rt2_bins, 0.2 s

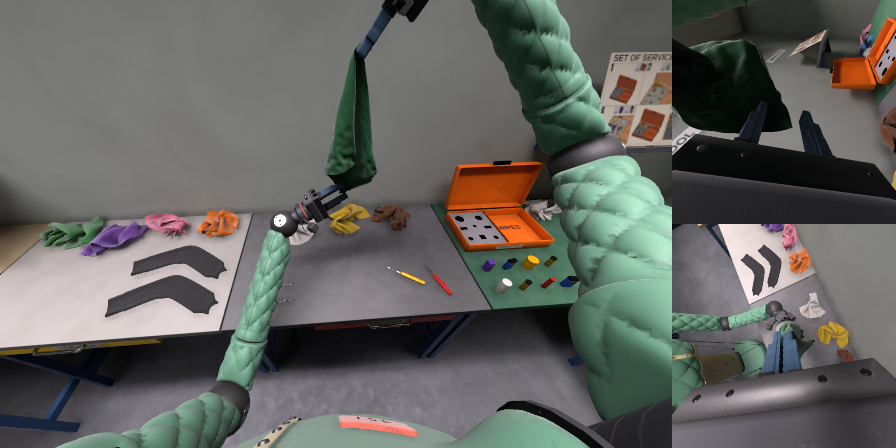R 685 -113 1520, 12 56 -82, 98 -22 0, 2. L 722 -78 1157, 29 -90 34, 23 -28 -93, 46. Base. Head -5 44. Camera 146 -10 1581, 71 -6 -70, -9 -100 0

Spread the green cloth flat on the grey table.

0 128 128 128 128 128 128 246 128 128 128 128 128 128 186 128 128 128 128 128
